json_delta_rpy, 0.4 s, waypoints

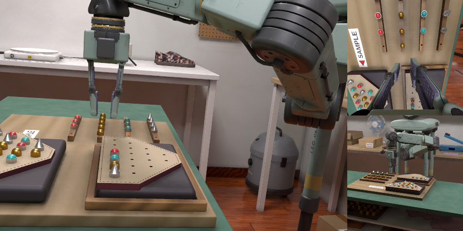R 684 31 101, 0 1 -100, -100 4 0, 26. Camera 671 789 258, -16 -96 -21, -99 15 9

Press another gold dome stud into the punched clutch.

{"arm": {"position": {"x": 5.6, "y": -43.8, "z": -18.3}, "rotation": {"roll": -0.3, "pitch": -0.2, "yaw": -0.1}}}
